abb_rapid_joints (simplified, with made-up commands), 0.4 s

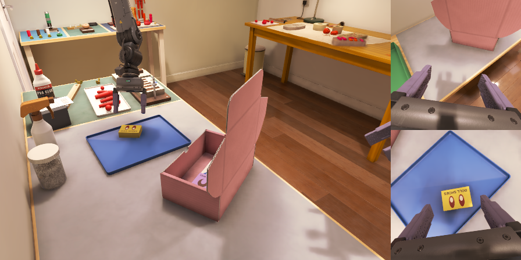R joints -49 80 -39 100 31 -6 -111, 171 -500 93, 55 6 -83, 11 -99 0, 94. L joints 75 53 -120 82 -9 37 -149, 507 221 231, 11 -80 -59, -96 7 -27, 94. Torso joints 683. Base. Camera 1064 -110 580, -84 -13 -52, -15 99 0
T_ROB_R: MoveAbsJ [-48.9,79.8,-38.8,100.0,30.7,-6.4,-110.6], v10, fine, tool0;
T_ROB_R: g_MoveTo 94.0;
T_ROB_L: MoveAbsJ [75.4,53.1,-120.1,81.9,-9.3,37.2,-149.5], v10, fine, tool0;
T_ROB_L: g_MoveTo 94.0;
Set_torso [683.1];
Set_base [0.0,0.0,0.0];

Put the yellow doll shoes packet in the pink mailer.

T_ROB_R: MoveAbsJ [-41.1,71.3,-38.5,92.7,22.7,-4.0,-114.5], v150, fine, tool0;
